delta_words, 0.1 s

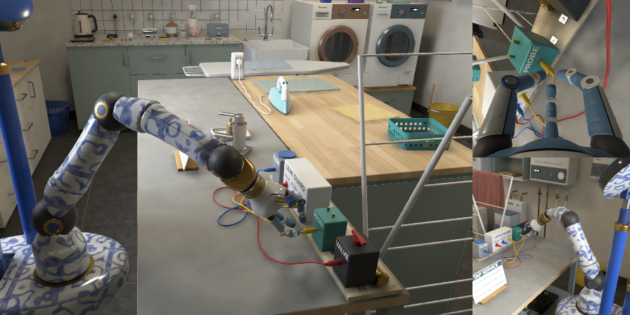R 153 554 854, 68 72 16, -70 70 -15, 20, tips 0 -18 146, 16 9 147, -15 9 147. Base. Camera 634, 1 41 91, 100 -2 0

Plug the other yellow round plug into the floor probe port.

R right 0 tipaway 0 close 1t500500500i499499500m500500500 B500500500
